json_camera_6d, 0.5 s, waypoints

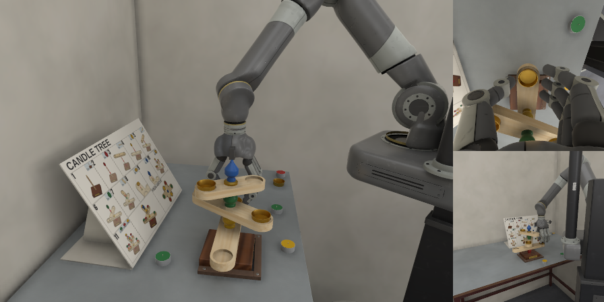R 24 114 906, 1 94 34, 99 4 -14, 52, tips 0 -38 176, 30 36 178, 0 37 178, -30 36 178. Base. Camera 544, 3 -94 -34
{"arm": {"position": [0.024, 0.114, 0.906], "rotation": [0.145, -0.339, 0.930, 0.989, 0.042, -0.139], "gripper": 0.052, "thumb": [0.000, -0.038, 0.176], "index": [0.030, 0.036, 0.178], "middle": [0.000, 0.037, 0.178], "ring": [-0.030, 0.036, 0.178]}, "base": [0.000, 0.000, 0.000]}

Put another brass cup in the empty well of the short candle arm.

{"arm": {"position": [0.123, 0.066, 1.063], "rotation": [0.622, -0.252, 0.741, 0.783, 0.201, -0.588], "gripper": 0.055, "thumb": [0.000, -0.040, 0.176], "index": [0.030, 0.037, 0.178], "middle": [0.000, 0.038, 0.177], "ring": [-0.030, 0.037, 0.178]}, "base": [0.000, 0.000, 0.000]}
